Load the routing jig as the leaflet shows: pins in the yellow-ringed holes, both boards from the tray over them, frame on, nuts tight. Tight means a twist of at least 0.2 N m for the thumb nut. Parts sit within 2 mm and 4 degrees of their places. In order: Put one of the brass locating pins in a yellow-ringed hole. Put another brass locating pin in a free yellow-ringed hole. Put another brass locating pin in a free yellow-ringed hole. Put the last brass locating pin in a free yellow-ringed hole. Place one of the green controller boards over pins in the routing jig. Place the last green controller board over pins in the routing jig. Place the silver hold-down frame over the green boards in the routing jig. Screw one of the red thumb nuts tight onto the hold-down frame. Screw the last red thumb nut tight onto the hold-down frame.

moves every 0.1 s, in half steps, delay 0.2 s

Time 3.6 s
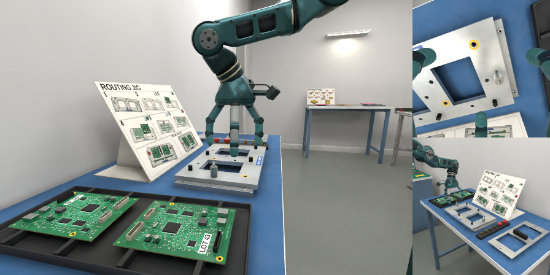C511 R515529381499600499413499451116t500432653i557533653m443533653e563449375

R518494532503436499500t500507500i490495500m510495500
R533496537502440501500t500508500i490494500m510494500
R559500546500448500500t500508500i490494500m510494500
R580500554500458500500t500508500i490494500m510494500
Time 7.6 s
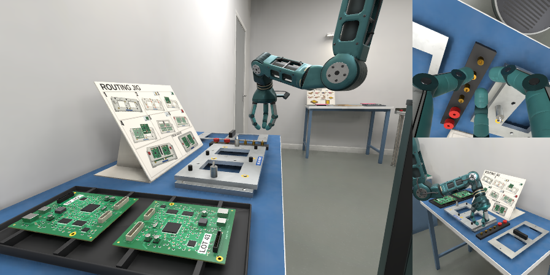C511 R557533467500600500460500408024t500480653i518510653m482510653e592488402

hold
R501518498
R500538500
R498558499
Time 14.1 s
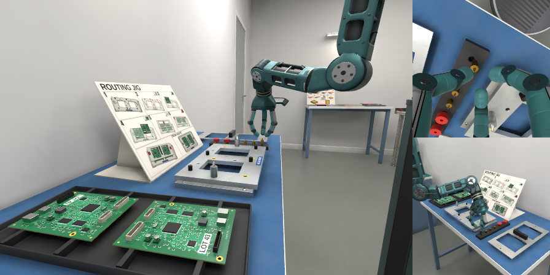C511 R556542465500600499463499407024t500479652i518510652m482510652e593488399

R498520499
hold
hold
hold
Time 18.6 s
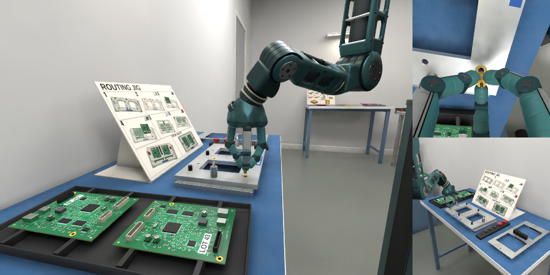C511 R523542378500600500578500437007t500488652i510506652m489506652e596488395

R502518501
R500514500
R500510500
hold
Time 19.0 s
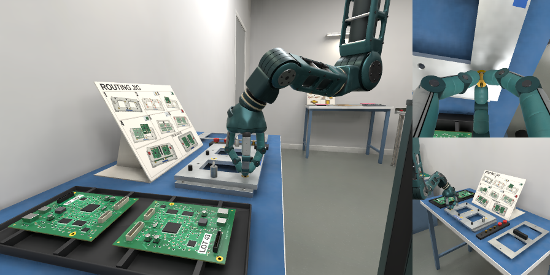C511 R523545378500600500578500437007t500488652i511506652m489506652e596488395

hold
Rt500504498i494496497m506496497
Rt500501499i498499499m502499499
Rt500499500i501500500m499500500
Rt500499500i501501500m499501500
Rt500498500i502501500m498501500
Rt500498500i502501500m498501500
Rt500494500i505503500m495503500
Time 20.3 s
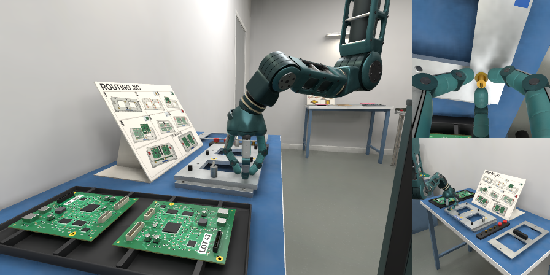C511 R523547378500600500578500437024t500479652i517510652m483510652e596488395

R502464508t500510496i488493494m511493494
R512458538500510500500t500514494i484491491m515491491
R522464575500520500500t500497501i504503502m495503502
R529478605500536500500
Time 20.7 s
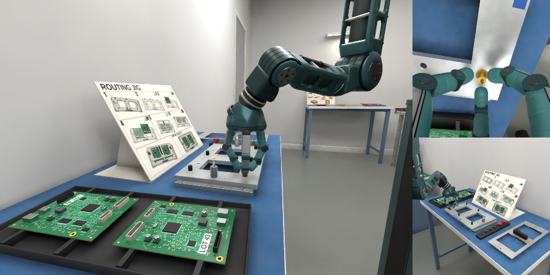C511 R523542379500600500578500437010t500485650i511506649m489506649e598488396

R533490622500546500500
R536498628501552498500t500497502m496502502
R537500626501552498500
R537500626503554499500
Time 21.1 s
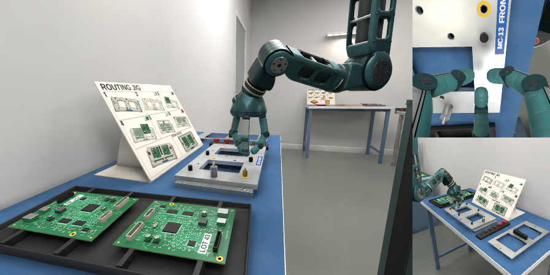C511 R528538398499600499562500421021t500480652i516509652m484510652e604488397

R534500627503554499500
R534500627503554499500
R535502630503552499500
R535502630503552499500
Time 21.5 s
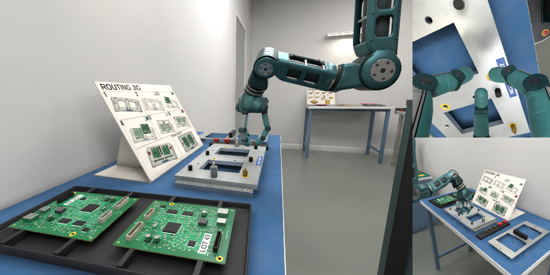C511 R537538427500600499523499403024t500479653i517510652m482510652e603488393

R534500627503552499500
R535504623504550498500
R532512616504546498500
R524530587503532499500
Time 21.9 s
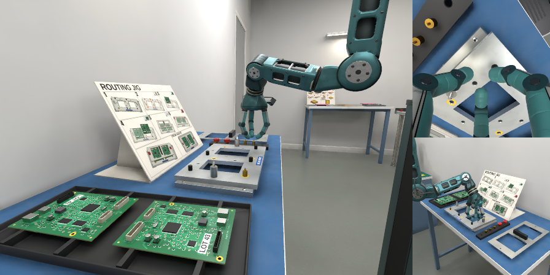C511 R544538454499600499486499401024t500480653i517510652m482510652e593488398

R514546558503516499500
R506550528501506498500
R502540508
R500522500
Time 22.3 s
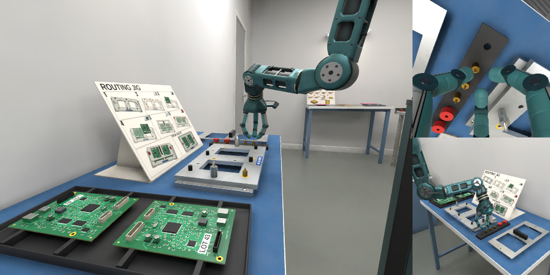C511 R549545470500600499467499405024t500479653i517510652m482510652e588487405

R498508499
hold
hold
Rt500503499i499499500m502499500
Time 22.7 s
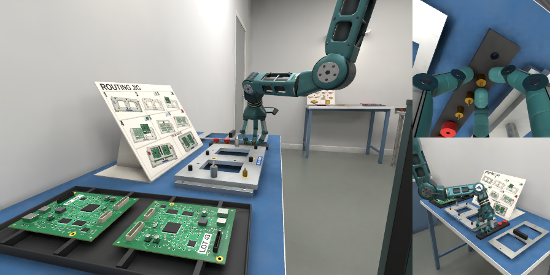C511 R549549470500600500467500406024t500479653i517510652m482510652e587487405

Rt500506499i497498500m504498500
Rt500505500
Rt500504500i497498500m504498500
Rt500504500i496498500m504498500
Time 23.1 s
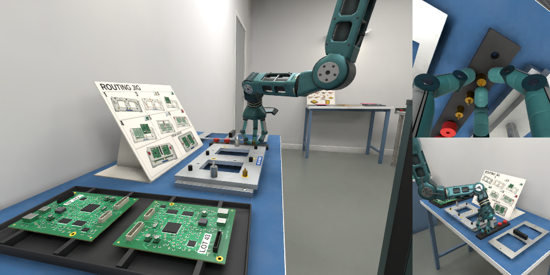C511 R549549470500600500467500406017t500484652i515509652m485509652e588487405

Rt500503500
Rt500501500i499499500m502499499
Rt500504498i495497497m506497497
Rt500507496i491495495m509495495
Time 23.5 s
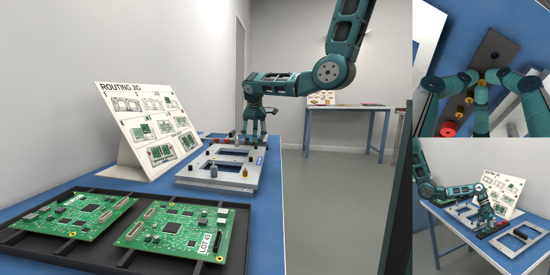C511 R549549470500600500467500406010t500487652i512507652m488507653e588487405

hold
hold
hold
R500482500
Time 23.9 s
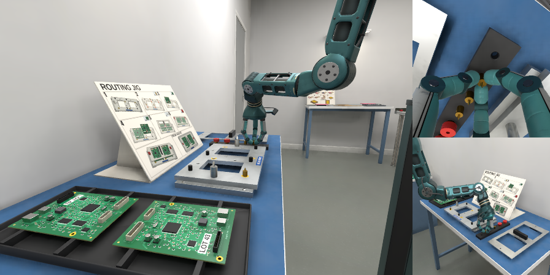C511 R548549470500600500467500406008t500489651i511507651m490506652e588487405

R498460499
R492436490500494500500
R481422477500486500500
R461430450500474500500
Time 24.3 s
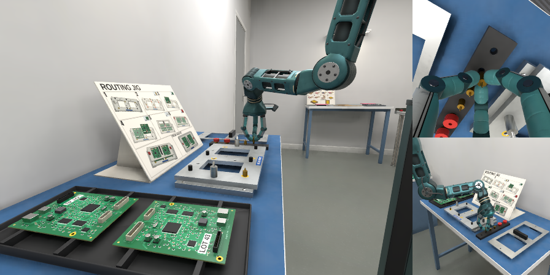C511 R548542469500600500468500405008t500489651i511507651m490506652e588487405

R440450425500466500500
R427476408500462500500
R422494402498462499500
R422502402498462499500
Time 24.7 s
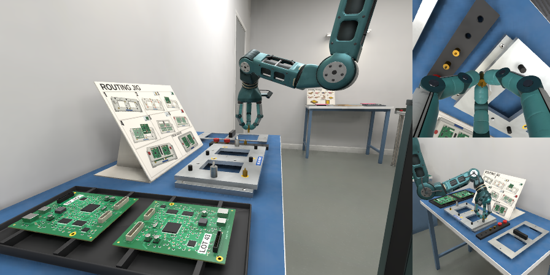C511 R537531456500600501490501401007t500489651i511507651m490506652e588488401

R419502403497462501500
R421500404497462501500
R422502402499462502500
R424508406499462502500
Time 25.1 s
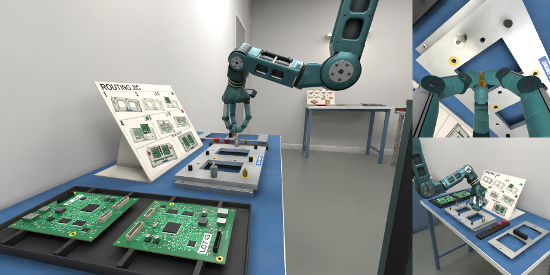C511 R521531436501600501517500401007t500489651i511506651m490506652e585487399

R429516414497466501500
R445532433497474501500
R463544454499482502500
R481546477499490502500
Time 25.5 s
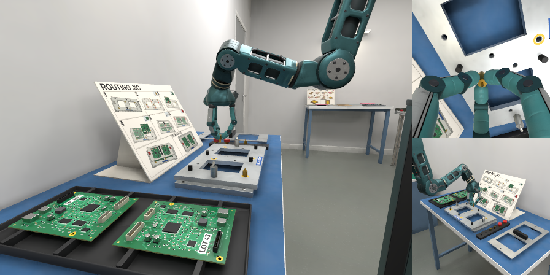C511 R507534418501600500540500408007t500489651i511506651m490506652e579486397

R492538490
R498522499
R500508500
hold
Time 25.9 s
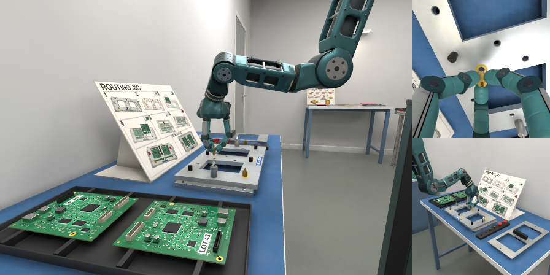C511 R504541415500600500544500410007t500489651i511506651m490506652e578486396

hold
R500504500
R502510501
R502514501
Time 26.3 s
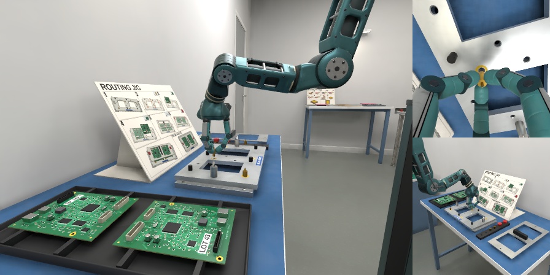C511 R504542415500600500544500410007t500489651i511506651m490506652e578486396

R499516502
R500518500
R500516500
hold
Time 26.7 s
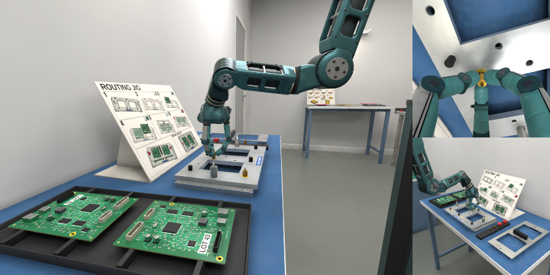C511 R505545415500600500544500410007t500489651i511506651m490506652e578486396

hold
hold
R500502500t500503499i496497498m504498498
Rt500501500i499500500m501500500
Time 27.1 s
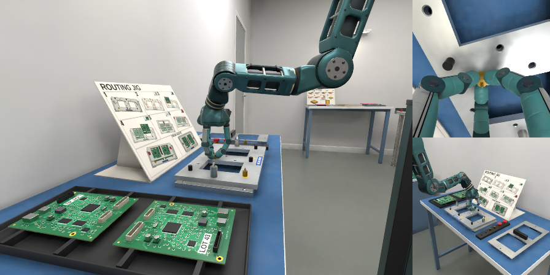C511 R505546415500600500544500410007t500489651i511506651m490506652e578486396

Rt500499500i501501500m499500500
Rt500498500i502501500m499501500
Rt500498500i502501500m498501500
Rt500497500i502501500m497501500
Rt500494500i504502500m494503500
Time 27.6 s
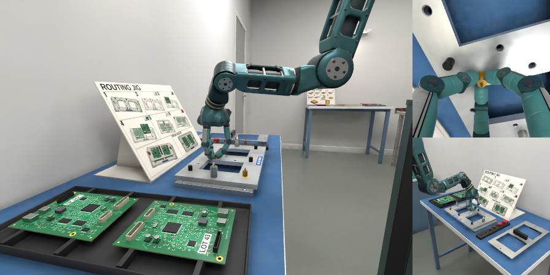C511 R505547415500600500544500410011t500487652i513507652m488507652e578486396

Rt500493501m494504501
Rt500494501i503502501
Rm498501501
R500490500
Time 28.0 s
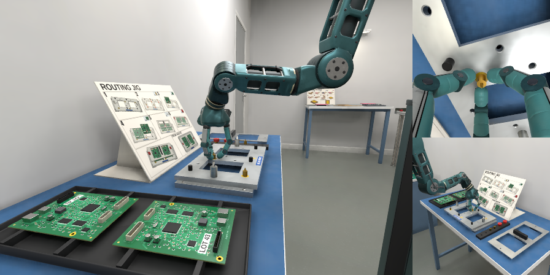C511 R505547415500600500544500410021t500481652i516509652m483510652e578486396

R500474500
R507456511500504500500t500501500
R519442530500510500500
R535446557500520500500
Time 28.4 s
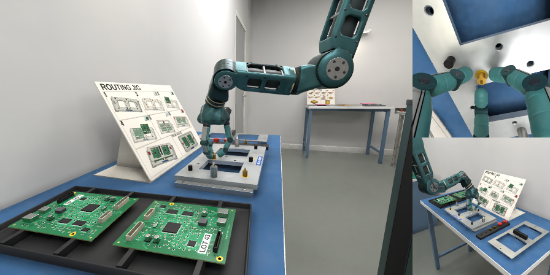C511 R505544415500600500543500410025t500479652i517510652m482510653e578486396

R551466581500528500500
R561486599501534498500
R565496604501538498500
R565500604500538500500
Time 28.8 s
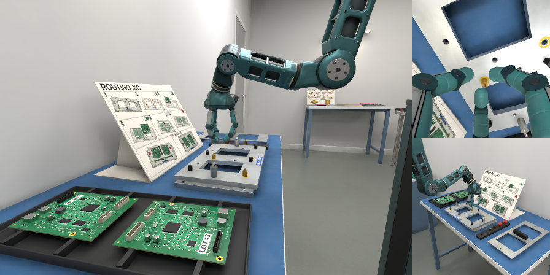C511 R513534428499600500529500404024t500480652i517510652m482510653e583487399

R565500604500538500500
R564500605501538498500
R562502604501538498500
R561512599501536498500
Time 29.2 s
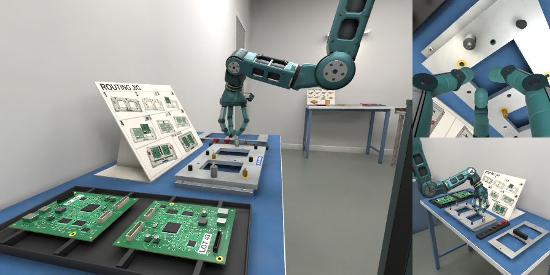C511 R525534447499600499505499400024t500480652i517510652m482510653e584487401

R555528590503534499500
R542546568503526499500
R524558538503514499500
R509558515501506498500
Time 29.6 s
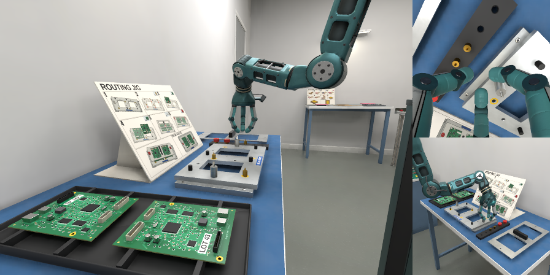C511 R538538469499600499477499403024t500480652i517510652m482510653e583486409

R502548504
R499530502
hold
hold
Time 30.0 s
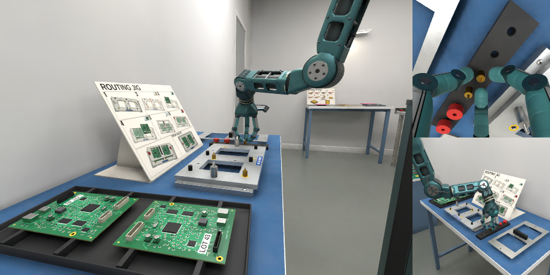C511 R541548473500600499472499404024t500480652i517510652m482510653e582486410

hold
hold
Rt500505500i496498500m505497500
hold
Rt500505500i495497500m505497500
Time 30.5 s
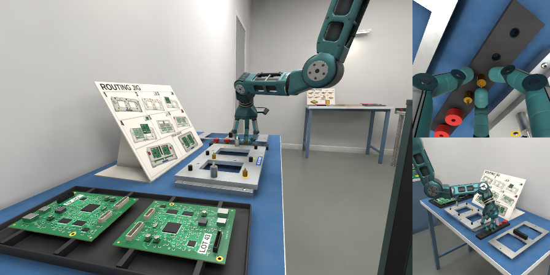C511 R540549473500600500473500404024t500480652i517510652m482510653e582486410

Rt500505500i495497500m505497500
Rt500503499i496497498m505497498
Rt500502500i498499500m502499500
Rt500502499i497498498m504498498
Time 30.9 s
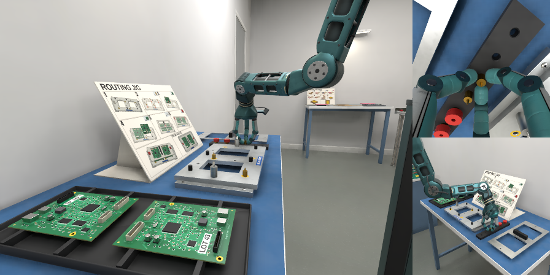C511 R540549473500600500473500404012t500486652i512507653m487507653e582486410

Rt500506497i493496496m507496496
Rt500508496i490494494m510494494
hold
Rt500506497i491495496
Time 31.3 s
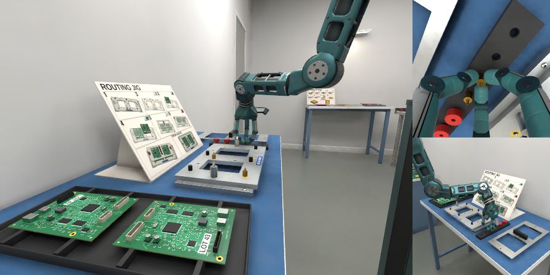C511 R540549473500600500473500404008t500488652i511506652m489506652e582486410

R500490500
R500472500
R498448492500496500500
R497426479500488500500
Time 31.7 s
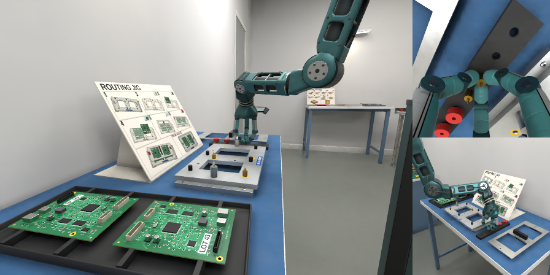C511 R540547473500600500473500404007t500488652i510506652m490506652e582486410

R496424450500480500500
R493442416500470500500
R489466388500464500500
R488486375498462499500
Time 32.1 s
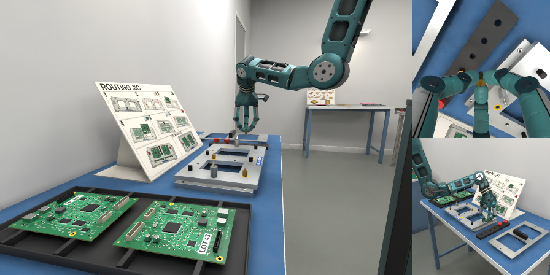C511 R539533463500600501486500401007t500488652i510506652m490506652e587487404

R488498371498464499500
R489502373498462499500
R490506376497462501500
R488512382497464501500
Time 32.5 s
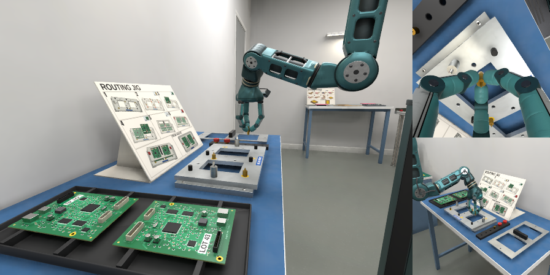C511 R537531438500600501512501401007t500488652i510506652m490506652e598488395

R490524398497470501500
R492540422497478501500
R494548452497486501500
R497546479
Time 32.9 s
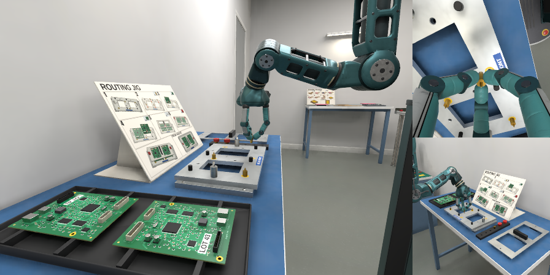C511 R535535417500600501533501406007t500488652i510506652m490506652e606488395

R500534493
hold
R500504500500498500500
hold
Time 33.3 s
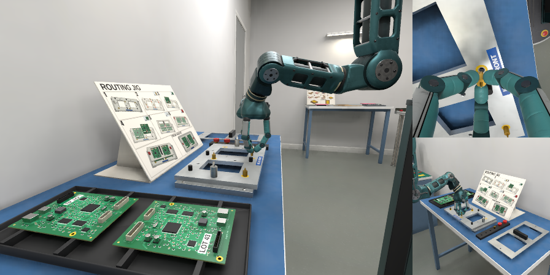C511 R535542414500600500536500407007t500488652i510506652m490506652e607488395

R500500500
R500502500
R500506500
R502512501
R503516499
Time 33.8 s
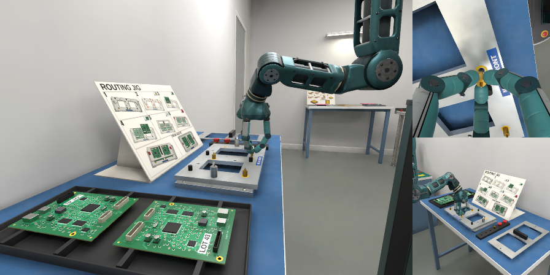C511 R535542414500600500537500407007t500488652i510506652m490506652e607488395

R501516498
R500516500
R499512502
R500506500i492494495m508494496
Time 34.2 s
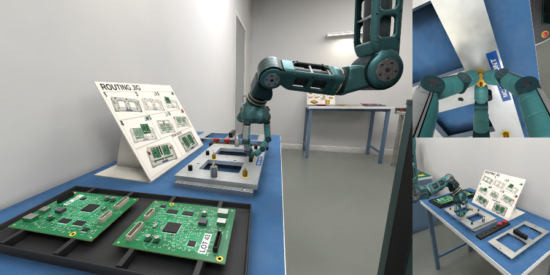C511 R535545414500600500537500407007t500488652i510506652m490506652e607487395

hold
hold
hold
Rt500503499i496497498m504497498
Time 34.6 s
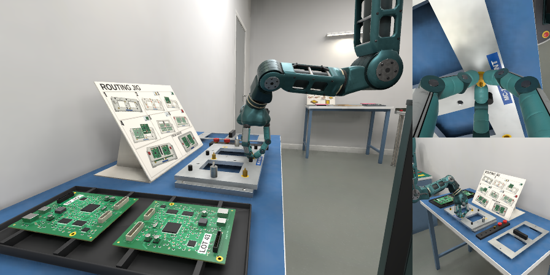C511 R535546414500600500537500407009t500487653i511506652m489506653e607487395

Rt500500501i499500500m501500500
Rt500499500i501500500m499500500
Rt500498500i501501500m498501500
Rt500498499i502501499
Rt500497500i503501500m497502500
Rt500495500i505503500m493504500
Rm492504500
Rt500496500m493504500
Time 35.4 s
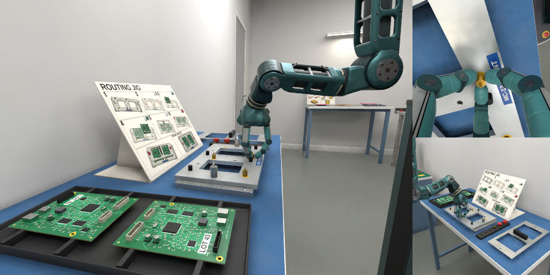C511 R535547414500600500537500407015t500483652i514508652m487508652e607487395

Ri502501500m493504501
R498490499t500499500
R499472497m494503502
R499452513500504500500m496502502
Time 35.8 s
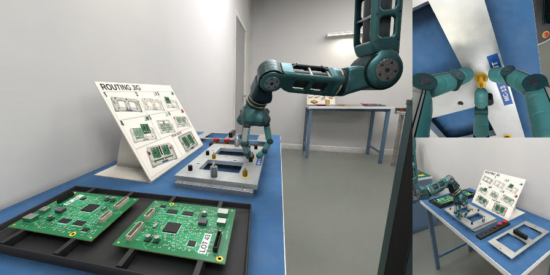C511 R535546414500600500537500407024t500479652i517510652m482511651e607487395

R499440544500512500500m502499500
R496446580500522500500m504498500
R494470609500530500500
R492488627501534498500
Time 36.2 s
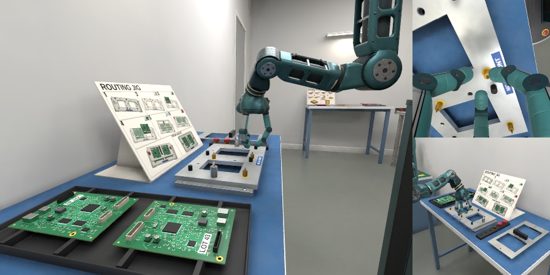C511 R535536420499600500531500405026t500479652i517510652m479512653e606488394

R493498632501536498500
R493500632501536498500
R496500632503536499500
R495508626503534499500
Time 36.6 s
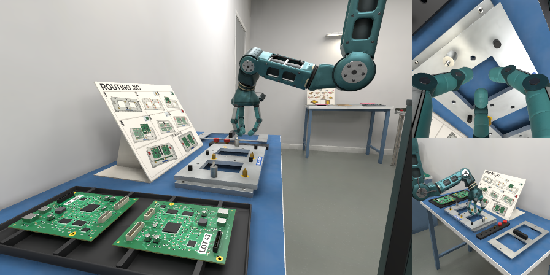C511 R533534448500600499504499400024t500479652i517510652m482510653e590488399

R495522619503534499500
R496542594503528499500
R496560559502518501500
R498562527502508501500
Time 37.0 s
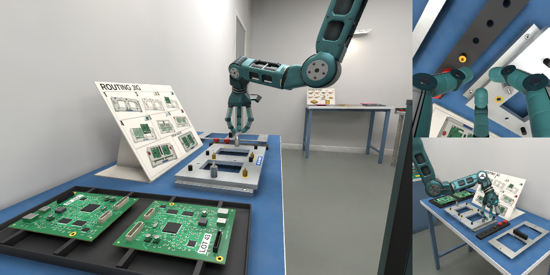C511 R532538472500600499481499402024t500479652i517510652m482510653e578485412

R499552506
R500534500
hold
hold
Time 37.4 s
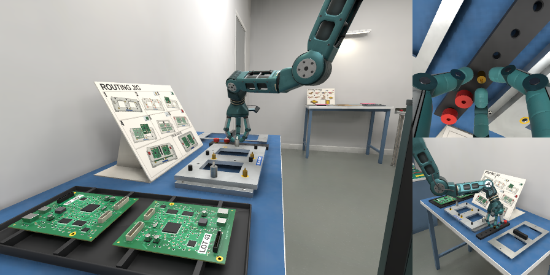C511 R532549476500600499478499403024t500479652i517510652m482510653e576484414

hold
hold
Rt500504500i496498500m505497500
hold
Rt500504500m505497500
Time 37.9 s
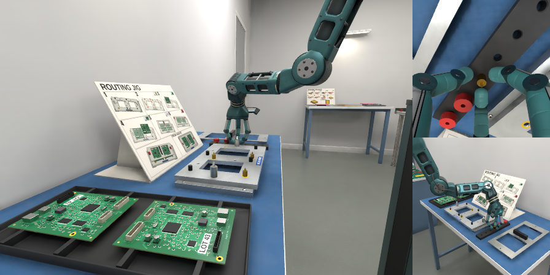C511 R532549476500600500478500403024t500479652i517510652m482510653e576484414

Rt500504500i496498500m504497499
Rt500504500i496498500m503498500
Rt500501499i498499499m503498498
Rt500504498i494497497m507496497
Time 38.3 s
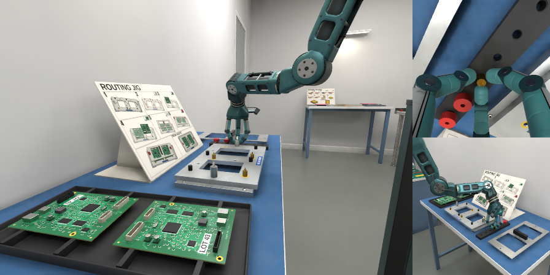C511 R532549476500600500478500403012t500485652i513507652m488507652e576484414

Rt500506497i491495495m510494495
hold
hold
R500484500
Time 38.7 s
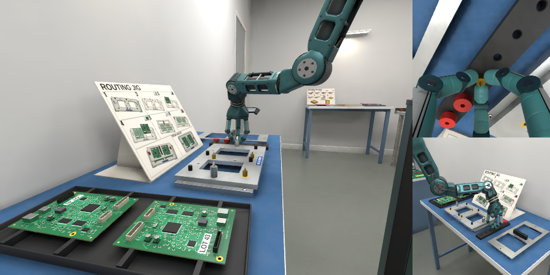C511 R532549476500600500478500403008t500487651i511506651m491505652e576484414

R499464497
R495438490500494500500
R488424478500488500500
R469430451500482500500
